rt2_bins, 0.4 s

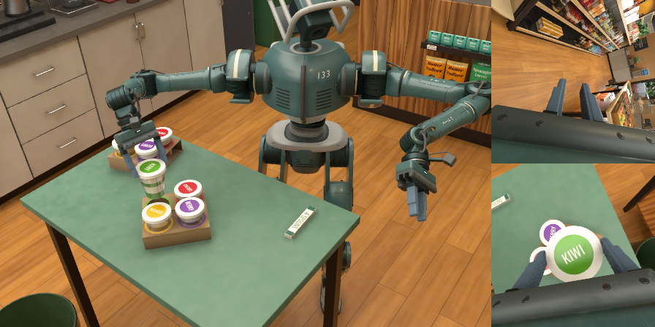R 464 -410 245, 33 38 -87, 76 -65 1, 87. L 588 306 238, 91 -1 -41, 31 -66 69, 24. Base. Camera 1524 92 1048, -80 -17 -58, -16 98 -6

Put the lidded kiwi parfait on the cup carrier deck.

0 80 81 93 129 129 157 63 128 128 128 128 128 128 199 128 128 128
